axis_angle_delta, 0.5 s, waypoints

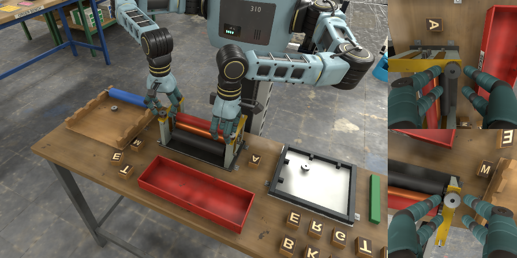R 492 -117 962, 0 0 -100, 26 -96 0, 32, tips 19 -24 131, 19 24 131, -19 23 131, -19 -23 131. L 506 98 961, 0 0 -100, 100 2 0, 32, tips 19 24 131, 19 -24 131, -19 -23 131, -19 23 131. Base. Camera 1025 273 1469, -65 -35 -67, -46 89 -1

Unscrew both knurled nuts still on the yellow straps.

right position: 0.8 2.1 0.0; rotation: 0.00 0.00 -1.00 74.0; gripper: 3.3; thumb: 0.0 0.0 0.0; index: 0.0 0.0 0.0; middle: 0.0 0.0 0.0; ring: 0.0 0.0 0.0
left position: -1.8 1.3 0.1; rotation: 0.00 0.00 -1.00 73.2; gripper: 3.2; thumb: 0.0 0.0 0.0; index: 0.0 0.0 0.0; middle: 0.0 0.0 0.0; ring: 0.0 0.0 0.0
